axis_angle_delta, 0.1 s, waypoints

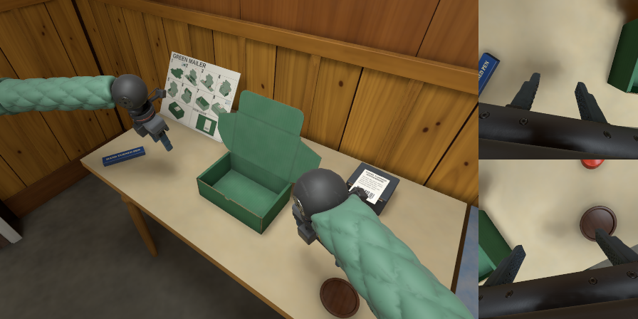R 722 -286 133, 24 -7 -97, -32 -95 -2, 110. L 746 263 140, 24 -1 -97, -9 -100 -1, 56. Base. Camera 361 -347 697, 57 45 -69, 60 -80 -2

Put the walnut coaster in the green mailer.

right position: -2.8 -8.0 -6.0; rotation: 0.02 0.21 -0.98 10.9
left position: -2.3 11.3 -1.0; rotation: 0.18 0.63 -0.75 19.3
base: 0.0 0.0 0.0
